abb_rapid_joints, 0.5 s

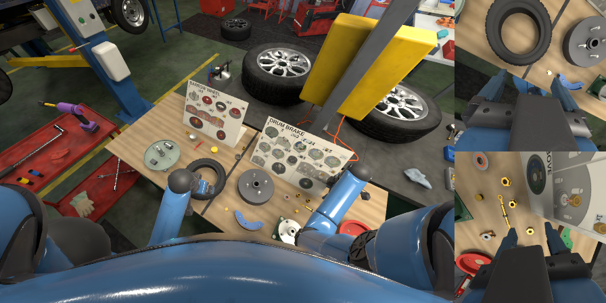R joints 42 6 100 -1 -105 -101, 370 -478 113, -1 -1 -100, 86 -51 0, 59. L joints -20 -17 142 0 -109 9, 333 123 220, 25 -9 -96, -19 -98 5, 94. Torso joints 840. Base. Camera 99 3 892, 53 2 -85, 3 -100 0
T_ROB_R: MoveAbsJ [41.7,6.0,99.5,-0.6,-105.3,-100.9], vmax, fine, tool0;
T_ROB_R: g_MoveTo 59.2;
T_ROB_L: MoveAbsJ [-19.9,-17.3,141.6,0.2,-109.0,9.3], vmax, fine, tool0;
T_ROB_L: g_MoveTo 94.0;
Set_torso [840.4];
Set_base [0.0,0.0,0.0];

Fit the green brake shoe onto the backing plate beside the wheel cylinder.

T_ROB_R: MoveAbsJ [48.9,18.5,78.2,-0.6,-96.7,-109.9], vmax, fine, tool0;
T_ROB_L: MoveAbsJ [-19.8,-17.3,141.6,0.2,-109.0,9.3], vmax, fine, tool0;
